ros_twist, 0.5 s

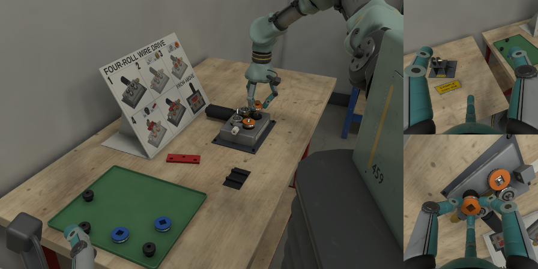R 185 -738 96, 1 0 -100, 100 -5 1, 34, tips 0 -25 146, 21 12 146, -22 13 146. L 503 145 305, 69 -54 -47, -42 -84 35, 142, tips 0 82 147, 71 -41 147, -71 -41 147. Base. Camera 319 345 624, 4 -86 -51, -100 -5 0

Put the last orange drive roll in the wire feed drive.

right_twist: {linear: {x: 0.001, y: -0.001, z: -0.023}, angular: {x: 0.00, y: 0.00, z: 0.00}}
right_gripper: {position: 0.019}
right_thumb: {thumb_x: 0.000, thumb_y: 0.000, thumb_z: 0.000}
right_index: {index_x: 0.000, index_y: 0.000, index_z: 0.000}
right_middle: {middle_x: -0.002, middle_y: -0.002, middle_z: 0.000}
left_twist: {linear: {x: 0.000, y: 0.000, z: 0.000}, angular: {x: 0.00, y: 0.00, z: 0.00}}
left_gripper: {position: 0.142}
left_thumb: {thumb_x: 0.000, thumb_y: 0.000, thumb_z: 0.000}
left_index: {index_x: 0.000, index_y: 0.000, index_z: 0.000}
left_middle: {middle_x: 0.000, middle_y: 0.000, middle_z: 0.000}
cmd_vel: {linear: {x: 0.000, y: 0.000}, angular: {z: 0.000}}
